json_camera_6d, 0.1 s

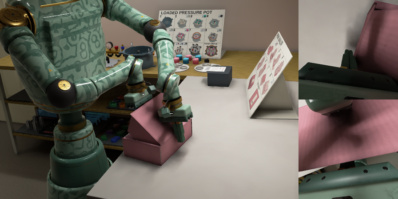R -22 80 1398, 18 93 31, -55 36 -76, 0. L 113 139 1322, 24 93 27, -82 4 58, 0. Base. Camera 1480, -8 -92 -38
{"right": {"position": [-0.022, 0.080, 1.398], "rotation": [0.815, 0.031, -0.579, -0.550, 0.357, -0.755], "gripper": 0.000}, "left": {"position": [0.113, 0.139, 1.322], "rotation": [-0.529, 0.357, -0.769, -0.815, 0.038, 0.578], "gripper": 0.000}, "base": [0.000, 0.000, 0.000]}

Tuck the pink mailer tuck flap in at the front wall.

{"right": {"position": [-0.021, 0.079, 1.397], "rotation": [0.819, 0.066, -0.570, -0.554, 0.355, -0.753], "gripper": 0.000}, "left": {"position": [0.114, 0.143, 1.323], "rotation": [-0.530, 0.353, -0.771, -0.809, 0.062, 0.585], "gripper": 0.005}, "base": [0.000, 0.000, 0.000]}
